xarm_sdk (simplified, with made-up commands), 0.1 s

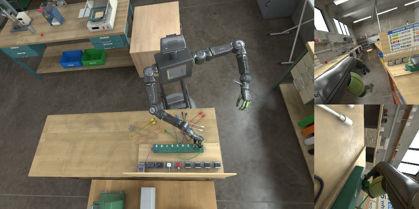R 686 8 57, 81 -15 -57, 22 97 5, 2, tips 12 35 123, 16 59 126, 6 45 63, -10 43 56, -22 42 50. L 500 383 227, 43 -45 -78, -88 0 -48, 34, tips 15 -22 124, 24 -71 125, 6 -71 125, -10 -40 66, -21 -39 59. Base. Camera 929 -197 1492, -46 -2 -89, 24 96 -15
right.set_servo_cartesian([685.7, 7.6, 57.4, 175.3, 55.0, 163.4])
right.set_gripper_position(19)
right.move_thumb(12.3, 35.1, 123.4)
right.move_index(15.6, 59.3, 125.8)
right.move_middle(6.4, 45.1, 62.5)
right.move_ring(-10.1, 43.1, 55.8)
right.move_little(-21.9, 41.6, 50.5)
left.set_servo_cartesian([500.1, 382.7, 227.4, -148.4, -23.4, -103.7])
left.set_gripper_position(302)
left.move_thumb(15.2, -22.2, 124.1)
left.move_index(23.6, -71.1, 125.4)
left.move_middle(5.9, -71.5, 125.2)
left.move_ring(-9.7, -40.4, 65.9)
left.move_little(-21.5, -39.3, 59.1)
base.move(0.0, 0.0, 0.0)

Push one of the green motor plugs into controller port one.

right.set_servo_cartesian([687.6, 7.9, 59.7, 176.4, 54.4, 164.2])
right.set_gripper_position(0)
right.move_thumb(18.2, 62.7, 111.7)
right.move_index(21.5, 29.0, 110.7)
right.move_middle(6.3, 45.1, 63.3)
right.move_ring(-10.4, 42.6, 56.5)
right.move_little(-21.6, 41.6, 50.4)
left.set_servo_cartesian([501.7, 382.7, 226.9, -148.4, -23.4, -103.7])
left.move_thumb(15.4, -22.2, 124.1)
left.move_index(23.5, -70.5, 124.9)
left.move_ring(-9.7, -40.5, 65.6)
left.move_little(-21.3, -39.3, 59.2)
base.move(0.0, -0.1, 0.0)
